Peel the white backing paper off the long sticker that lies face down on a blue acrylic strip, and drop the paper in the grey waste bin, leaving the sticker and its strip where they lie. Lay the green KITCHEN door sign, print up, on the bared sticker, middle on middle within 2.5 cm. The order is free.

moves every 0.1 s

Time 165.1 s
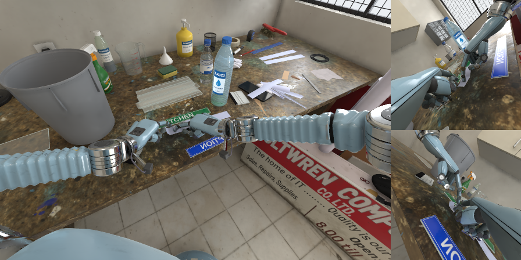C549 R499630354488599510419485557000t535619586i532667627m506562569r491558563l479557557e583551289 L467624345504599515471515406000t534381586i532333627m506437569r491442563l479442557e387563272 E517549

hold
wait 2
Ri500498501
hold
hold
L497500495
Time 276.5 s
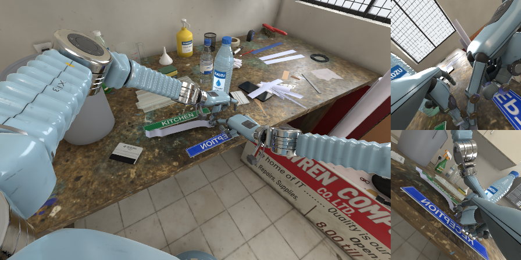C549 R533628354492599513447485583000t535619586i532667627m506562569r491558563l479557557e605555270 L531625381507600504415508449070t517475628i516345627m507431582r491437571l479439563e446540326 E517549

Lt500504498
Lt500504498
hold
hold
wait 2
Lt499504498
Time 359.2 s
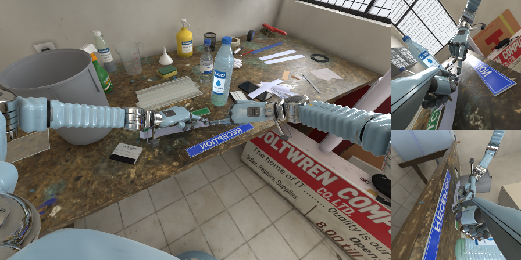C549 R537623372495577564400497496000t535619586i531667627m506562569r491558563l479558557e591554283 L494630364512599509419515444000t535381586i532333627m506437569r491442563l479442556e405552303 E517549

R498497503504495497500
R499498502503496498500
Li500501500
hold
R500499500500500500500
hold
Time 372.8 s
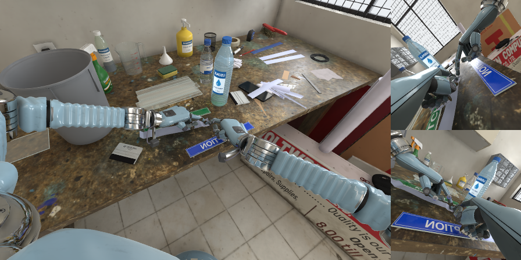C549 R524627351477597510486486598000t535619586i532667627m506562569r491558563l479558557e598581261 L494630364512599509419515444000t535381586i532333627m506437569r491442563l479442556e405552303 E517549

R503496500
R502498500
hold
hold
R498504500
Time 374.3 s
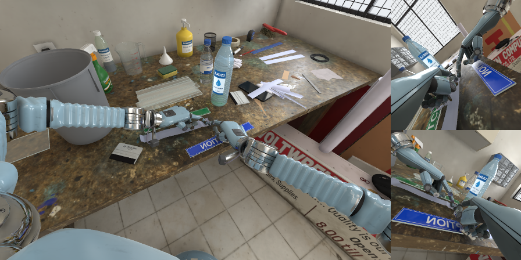C549 R524631351476597511486486598000t535619586i533669626m506562569r491558563l479558557e597583260 L494630364512599509419515443000t535381586i532333626m506437569r491442563l479442556e405552303 E517549

R499501499 Li501501501
R500501499i498497502
R501501500
Ri499496502
R500501499
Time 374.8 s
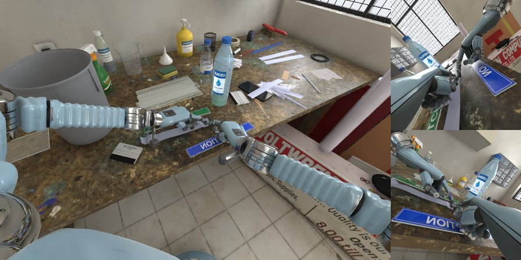C549 R524631351476597511486486598000t535619586i532668626m506562569r491558563l479558557e597583260 L494630364512599509419515443000t535381586i532333627m506437569r491442563l479442556e405552303 E517549

R499502499
Re500497503
Ri499497502
Li499501501
Ri499496503
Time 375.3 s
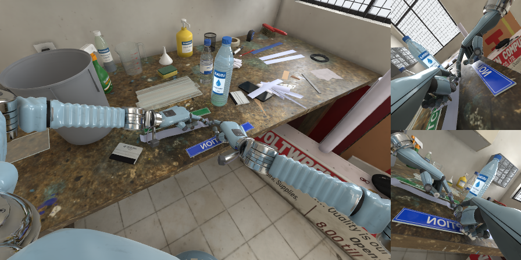C549 R523631351476597511486485598000t535619586i532667626m506562569r491558563l479558557e597583260 L494630364512599509419515444000t535381586i532333627m506437569r491442563l479442556e405552303 E517549

hold
hold
Li500501500
hold
hold
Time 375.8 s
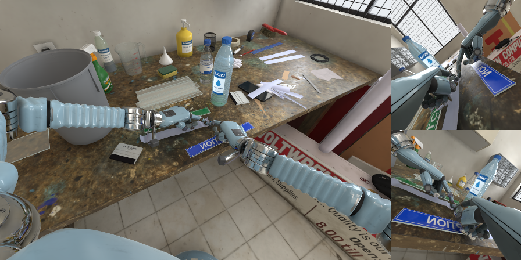C549 R523631351476597511486485598000t535619586i532667627m506562569r491558563l479558557e597583260 L494630364513599509419515444000t535381586i532333627m506437569r491442563l479442556e405552303 E517549

R500501500
R500499500i499496502
R500497500i499496502
R500496500
hold
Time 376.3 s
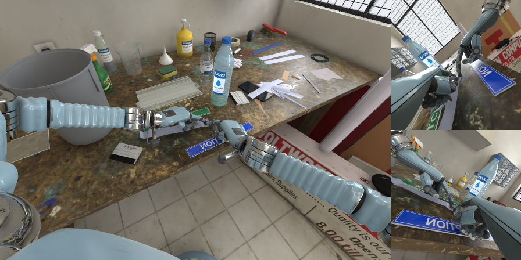C549 R523629351477597510486486598000t535619586i531664629m506562569r491558563l479558557e598582260 L494630364513599509419515444000t535381586i532333627m506437569r491442563l479442556e405552303 E517549

Ri500500501
Ri501502499 Li499500500
Ri501503498
hold
hold
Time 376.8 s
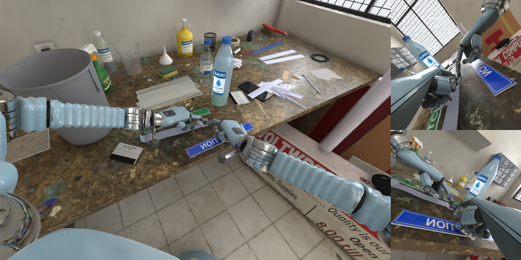C549 R523629351477597510486486598000t535619586i532666627m506562569r491558563l479558557e598582261 L494630364512599509419515443000t535381586i531333627m506437569r491442563l479442556e405552303 E517549

hold
hold
hold
R500498500
R499496500 Li501500501
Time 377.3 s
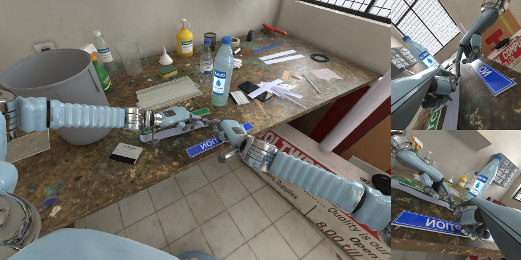C549 R523629351477597510486487598000t535619586i532667627m506562569r491558563l479558557e598581261 L494630364512599509419515444000t535381586i531333627m506437569r491442563l479442556e405552303 E517549

hold
hold
Li500501500
hold
Li500501500
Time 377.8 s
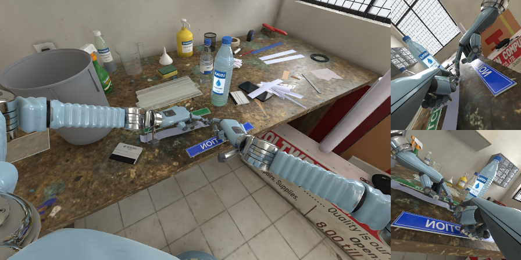C549 R523628351477597510486487598000t535619586i532667627m506562569r491558563l479558557e598581261 L494630364513599509419515444000t535381586i532333627m506437569r491442563l479442556e405552303 E517549

Li500501500
hold
R502499500501498499500
R506499501502494497500
R510499502502491495500
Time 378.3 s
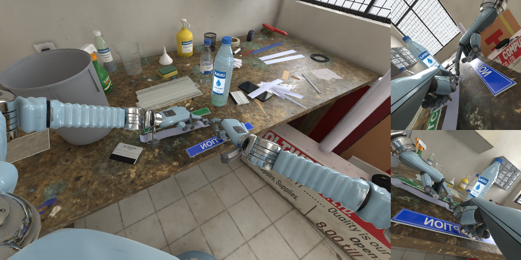C549 R525628352479597511480485597000t535619586i532667627m506562569r491558563l479558557e599580261 L494630364513599509419515444000t535381586i532334627m506437569r491442563l479442556e405552303 E517549

R511498503502490495500
R510498504502490495500
R509500504502490495500
R509501504502490495500
R509501505502489495500
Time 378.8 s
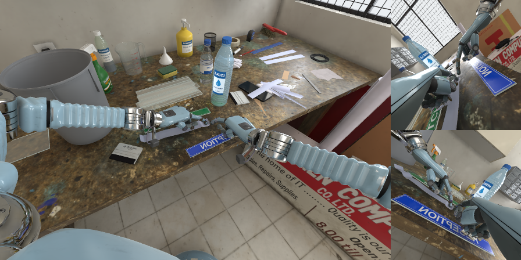C549 R530628354486598511462484591000t535619586i532667627m506562569r491558563l479558557e604569264 L494630364512599509419515444000t535381586i532334627m506437569r491442563l479442556e405552303 E517549

R508501505502490495500
R507502505502492496500
R505502504502493497500
R504501503501495497500
R503500502501497498500
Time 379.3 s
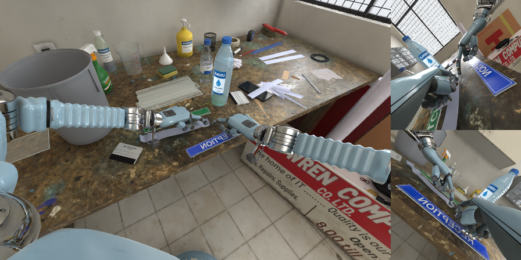C549 R534629357492599513447485583000t535619586i532667627m506562569r491558563l479558557e605561268 L494630364512599509419515444000t535381586i532334627m506437569r491442563l479442556e405552303 E517549

Li499500500
hold
hold
R497501499 Li500500501
R494501499
R494501499
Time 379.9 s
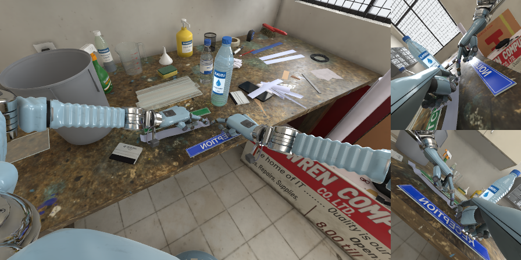C549 R532629357492599514447484583000t535619586i532667627m506562569r491558563l479558557e604561269 L494630364512599509419515444000t535381586i531333627m506437569r491442563l479442556e405552303 E517549

R496501500
R498500500 Li501501500
hold
Li501500500
hold
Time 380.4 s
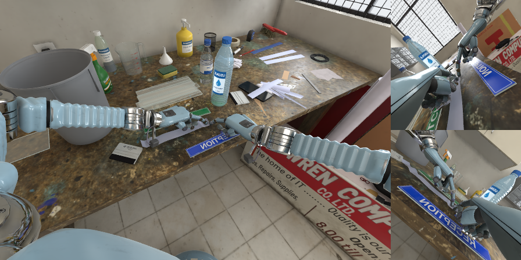C549 R532630357492599514447484583000t535619586i531667627m506562569r491558563l479558557e604562269 L494630364513599509419515443000t535381586i532333627m506437569r491442563l479442556e405552303 E517549

hold
hold
hold
R498500500
R497500499 Li500500499
R497501499i501500500
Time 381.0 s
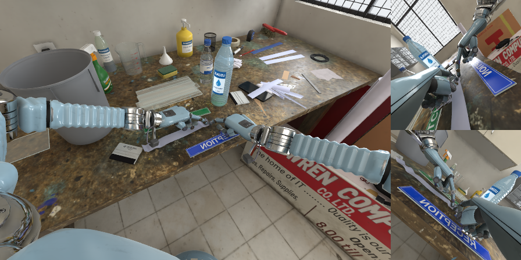C549 R531630356492599514447484583000t535619586i531667627m506562569r491558563l479558557e604562269 L494630364513599509419515443000t535381586i532334627m506437569r491442563l479442556e405553303 E517549

hold
hold
R500500500i501499501 Li501499500
hold
hold
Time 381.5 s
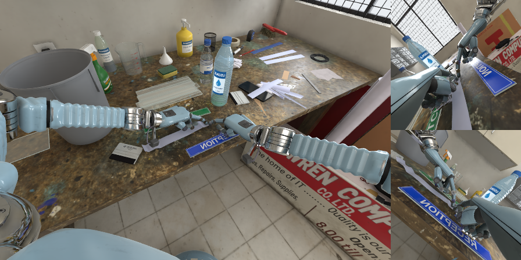C549 R531630356492599514447484583000t535619586i532667627m506562569r491558563l479558557e603563269 L494630364512599509419515443000t535381586i532333627m506437569r491442563l479442556e405552303 E517549

R498500500
hold
hold
hold
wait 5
R499501498
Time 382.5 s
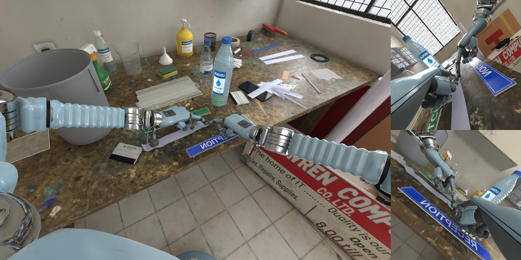C549 R530630357492599514447484583000t535619586i532667627m506562569r491558563l479558557e603563269 L494630364512599509419515443000t535381586i532333627m506437569r491442563l479442556e405552303 E517549

R498502497 Li501499499
hold
R499502498
Ri501499500
hold
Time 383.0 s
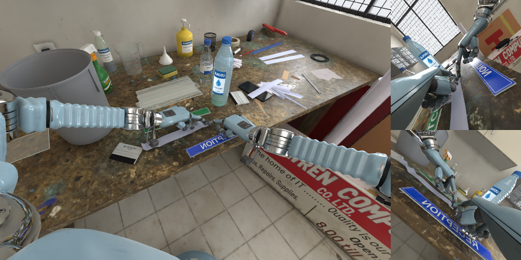C549 R530630356492599514447484583000t535619586i531667627m506562569r491558563l479558557e603564268 L494630364513599509419515443000t535381586i532334627m506437569r491442563l479442556e405553303 E517549

hold
R499502499499499499500 Li500498499
Ri502498501
hold
R500500499
R501499500
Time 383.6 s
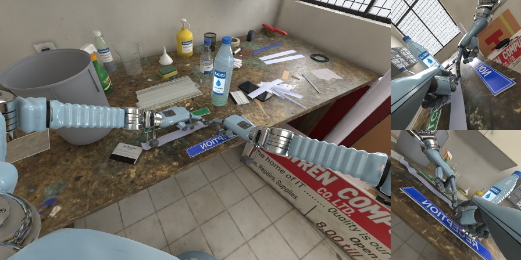C549 R530630356492599514447484583000t535619586i531667626m506562569r491558563l479558557e603564269 L494630364513599509419515444000t535381586i532334627m506437569r491442563l479442556e405552303 E517549

R502498501i503498502
R504498501i502498502
R504498500 Li500498499
Li500499500
R500499500 Li500501500
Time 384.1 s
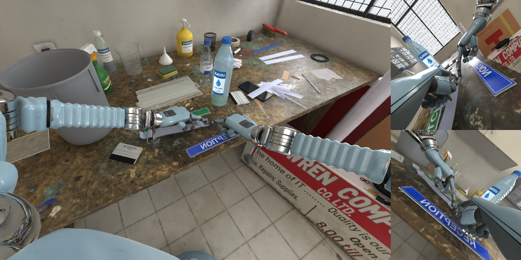C549 R531629356492599513447485583000t535619586i533665628m506562569r491558563l479558557e604562269 L494630364512599509419515444000t535381586i532331626m506437569r491442563l479442556e405552303 E517549

Ri499501499 Li500502501
hold
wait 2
R502500500
R505499500
R507499501
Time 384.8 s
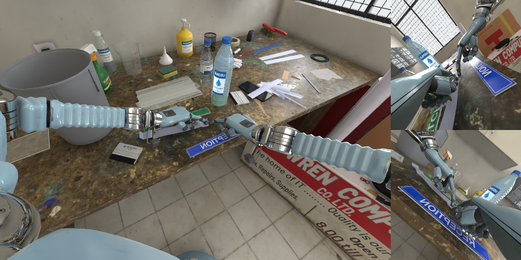C549 R532629356492599513446485583000t535619586i532666627m506562569r491558563l479558557e604561269 L494630364512599509419515444000t535381586i532333627m506437569r491442563l479442556e405552303 E517549

R507499501
Li499501501
hold
R501500500
hold
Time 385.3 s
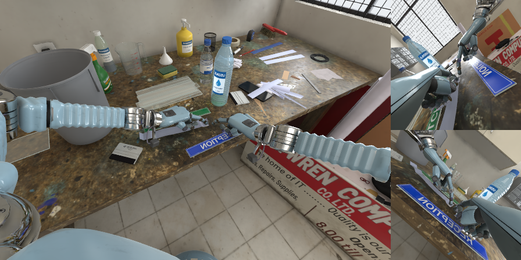C549 R534629356492599513446485583000t535619586i532666627m506562569r491558563l479558557e605560269 L494630364513599509419515444000t535381586i531333627m506437569r491442563l479442556e405552303 E517549

Li500501500
R501499501501498499500
R504499504505493498500
R508500506507488496500
R509500506508487495500
